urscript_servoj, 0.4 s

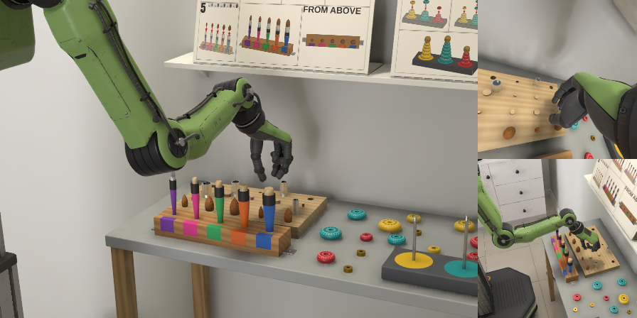R joints 12 18 89 -69 30, 546 -321 124, -1 0 -100, 88 -48 -1, 23, tips 15 28 124, 24 66 125, 6 66 125, -10 40 66. Torso joints 861. Base. Camera -969 -985 707, 85 42 -31, 43 -90 -3
servoj([0.2059, 0.3118, 1.5550, -1.1998, 0.5265])
rq_move(194)
set_thumb([0.015, 0.028, 0.124])
set_index([0.024, 0.066, 0.125])
set_middle([0.006, 0.066, 0.125])
set_ring([-0.010, 0.040, 0.066])
set_torso([0.861])
set_base([0.000, 0.000, 0.0000])

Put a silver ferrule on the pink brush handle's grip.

servoj([0.2812, 0.3511, 1.2899, -1.0292, 0.5823])
set_index([0.024, 0.065, 0.125])
set_base([0.000, 0.000, 0.0002])
